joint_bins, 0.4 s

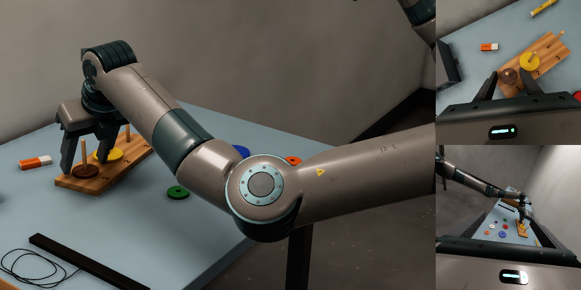R joints 65 22 -20 89 -70 86 -50, 634 -46 324, -9 97 -23, 95 15 27, 128. L joints 64 44 -36 68 -120 83 -6, 821 472 41, 49 -13 -86, -25 -97 0, 63. Torso joints 579. Camera -57 1168 607, 56 -70 -44, -78 -63 2

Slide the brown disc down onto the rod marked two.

128 128 128 128 128 128 128 255 128 128 128 127 128 127 128 125 128
